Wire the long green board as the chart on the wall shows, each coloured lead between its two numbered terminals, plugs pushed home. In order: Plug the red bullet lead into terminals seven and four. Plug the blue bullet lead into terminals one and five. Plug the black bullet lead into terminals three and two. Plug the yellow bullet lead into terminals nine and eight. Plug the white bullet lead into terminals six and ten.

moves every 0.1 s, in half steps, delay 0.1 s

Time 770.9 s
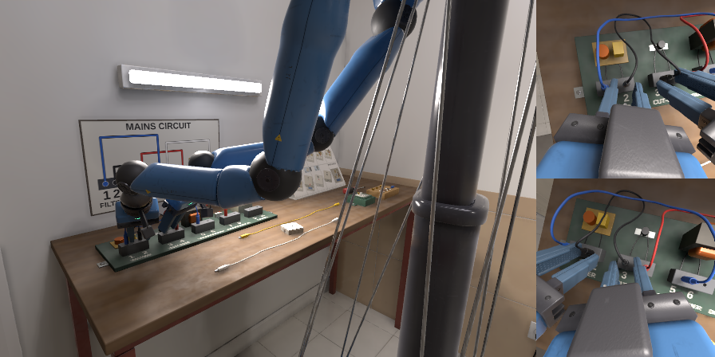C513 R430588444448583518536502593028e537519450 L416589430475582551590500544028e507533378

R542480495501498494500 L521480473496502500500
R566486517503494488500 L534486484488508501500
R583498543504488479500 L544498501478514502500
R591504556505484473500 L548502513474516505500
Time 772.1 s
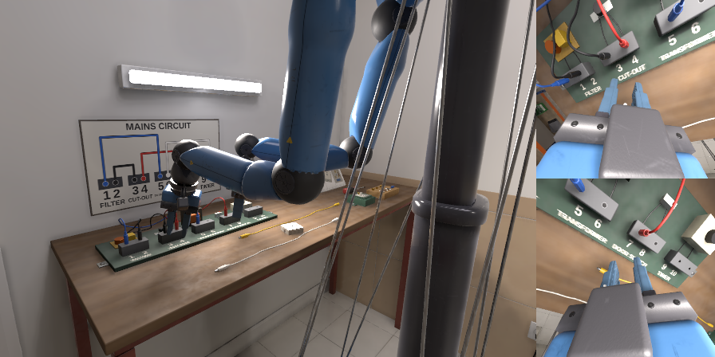C513 R483586475489598518500482598028e570533461 L442587436477597511597522505028e517534378

R591500562507484471500 L539500524472518505500
R591500562507484471500 L537498522474518505500
R592500564507484473500 L537498522474518503500
R592500564507482473500 L539500524472518503500
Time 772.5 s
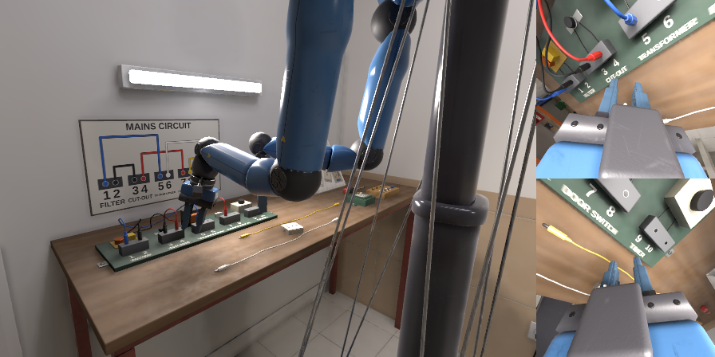C513 R503586489506597522484479596028e578534462 L451587441474596494596525487028e516534382

R592500564507482471500 L537498524472518505500
R592500564507484471500 L537498524474518505500
R592500564507484471500 L537500524474518505500
R592502564507484471500 L539500522472518505500
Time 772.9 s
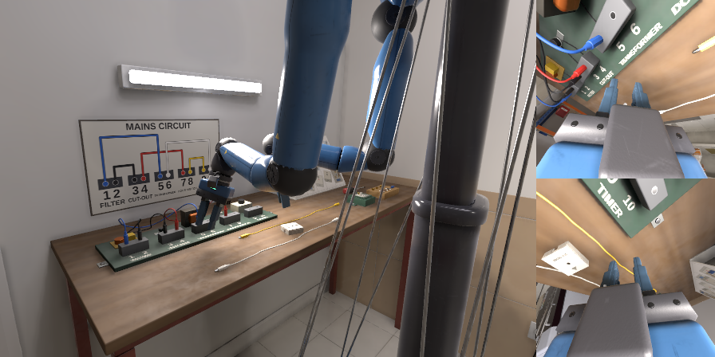C513 R523586503523593529467480592028e586535461 L459587447468592478592524468028e515533389

R592500564507484471500 L539500522472518505500
R590500564507482471500 L539502522472518505500
R590502564507482471500 L541502522472518505500
R590504566507484473500 L541502522474518505500
